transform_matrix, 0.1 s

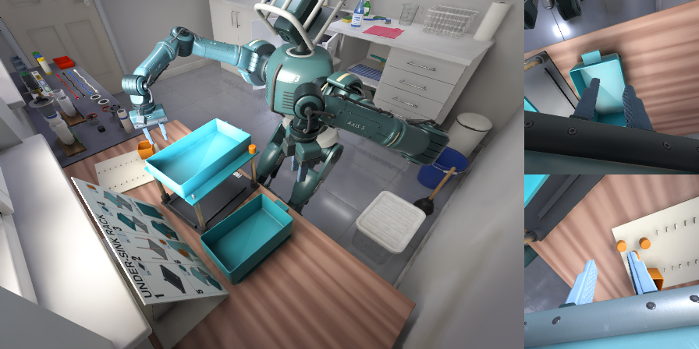R 557 -194 183, -3 3 -100, 97 -25 -3, 42. L 359 330 278, -1 0 -100, 42 91 0, 33. Base. Camera 734 624 742, -45 -54 -71, -77 64 0
right matrix: 0.249 0.968 -0.029 0.557 0.968 -0.248 0.025 -0.194 0.017 -0.034 -0.999 0.183; gripper: 0.042
left matrix: -0.910 0.416 -0.010 0.359 0.416 0.910 0.003 0.330 0.010 -0.001 -1.000 0.278; gripper: 0.033
base: 0.000 0.000 0.000

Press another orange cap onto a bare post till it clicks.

right matrix: 0.341 0.940 -0.017 0.581 0.940 -0.340 0.020 -0.218 0.013 -0.023 -1.000 0.146
left matrix: -0.910 0.415 -0.010 0.359 0.415 0.910 0.003 0.330 0.010 -0.001 -1.000 0.278
